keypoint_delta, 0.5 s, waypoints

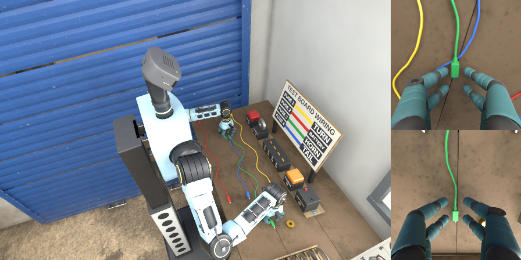R 198 1090 470, 1 100 0, 96 -1 27, 26, tips 19 -21 131, 19 21 131, -19 21 131, -19 -21 131. L 50 1107 1029, 0 100 0, -86 0 -51, 26, tips 19 21 131, 19 -21 131, -19 -21 131, -19 21 131. Base. Camera 1922, -10 71 70, 99 14 0

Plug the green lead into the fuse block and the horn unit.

R501518500499500499499500499t500500500i500501499m500501499r500499499 L521502463504501503496501498t500499499i500500500m500500500r500500500
